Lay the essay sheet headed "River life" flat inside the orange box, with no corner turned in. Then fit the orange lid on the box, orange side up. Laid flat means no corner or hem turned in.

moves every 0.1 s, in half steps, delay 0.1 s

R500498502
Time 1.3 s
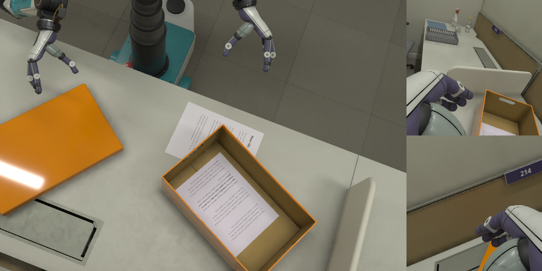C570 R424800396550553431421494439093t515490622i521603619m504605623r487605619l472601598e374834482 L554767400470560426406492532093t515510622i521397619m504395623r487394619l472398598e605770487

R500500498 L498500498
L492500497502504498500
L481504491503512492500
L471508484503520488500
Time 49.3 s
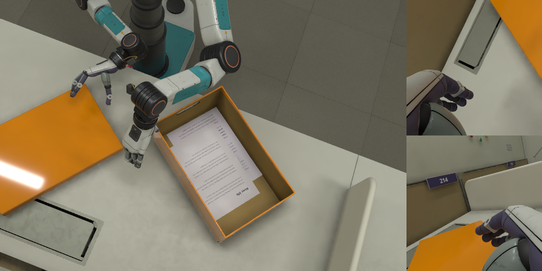C570 R437852404478550416403478512093t515490622i521603619m504605623r487606620l472601599e429856506 L482828357527596511564474572093t515510622i521396619m504395623r488395620l472398598e537808421

R454508504496530478500e488490473 L454556496518502521500
R452510506498530478500e490490473 L454560496516504523500
R452510504498530478500e492490475 L454562498516502523500
R454508504496532478500e494490474 L454560498516502523500
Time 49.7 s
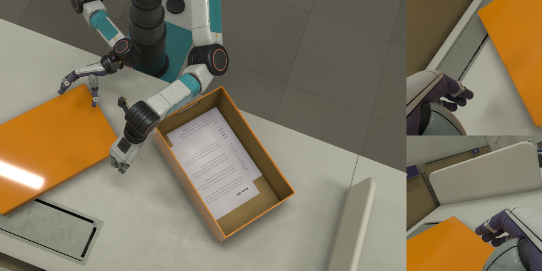C570 R426854406468553422407495535093t515490622i521603619m504605623r487606620l472601599e427854501 L471841357512596524569474567093t515510622i521396619m504395623r488395620l472398598e530813422

R454508504496532480500e492490475 L454558498514502523500
R452508504498530480500e484488475 L456558498514502521500
R454508504498528478500e488488479 L460554497514502519500
R456508504498528480500e490490481 L464546497511502517500
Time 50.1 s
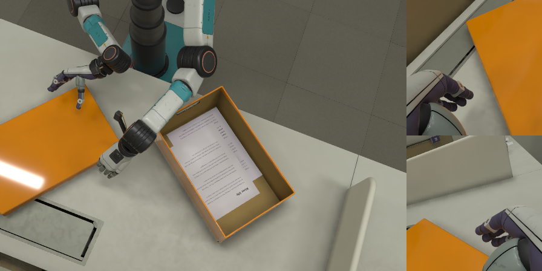C570 R416856406459557429418510556093t515490622i521603619m504605623r487606620l472601599e424851495 L460854356497593536574478563093t515510622i521396619m504395623r488395620l472398598e520815422

R466506505499522484500e495492484 L472536500509502513500
R478502504497514490500 L480526500507502509500
R490502501500508496500 L490514499
L498504500500500502500
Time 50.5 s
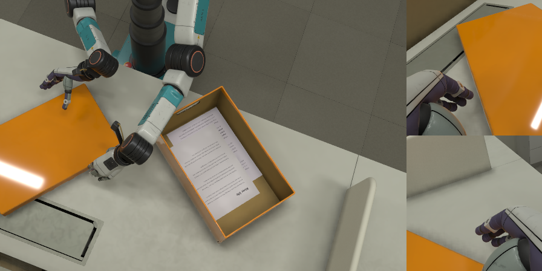C570 R409858408455561435429520567093t515490622i521603619m504605623r487606620l472601599e424850493 L453862357489590543577481560093t515510622i521396619m504395623r488395620l472398598e514813422

R502498500500500500500 L502498500
R500498500
Lr500498499
Li499500500m500506500r500499499
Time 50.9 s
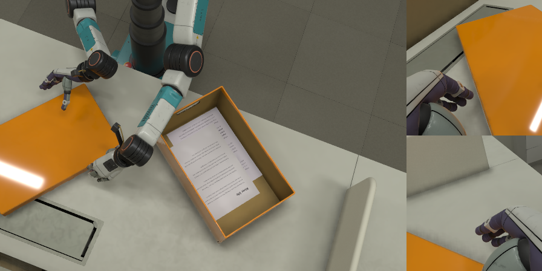C570 R409858407455561435429519568093t515490622i521603619m504605623r487606620l472601599e424850493 L454862356488590542578482560093t515510622i521396619m504395623r488395620l472398598e514813422

Li497500500m500528498r500518503l500506503
Li495500500m500549487r501549496l501526507
Li495500500m501554474r502563476l507556494
Lm502541468r503553462l510560475
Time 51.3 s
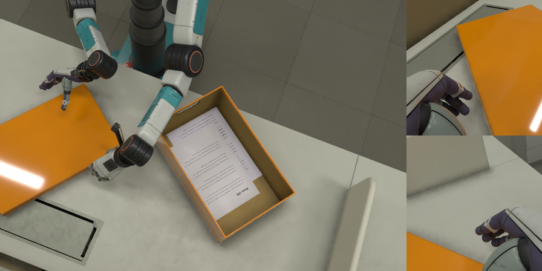C570 R409858407455561435429519568093t515490622i521603619m504605623r487606620l472601599e424850493 L454862356489590542577481560081t515510622i518396619m504432618r488427621l472414604e514813422

Lm502519481r503529463l508541467
Lm501506492r501510483l504515479
Lm501503493r501502495
R500502502 L498504502r500501497l501501498
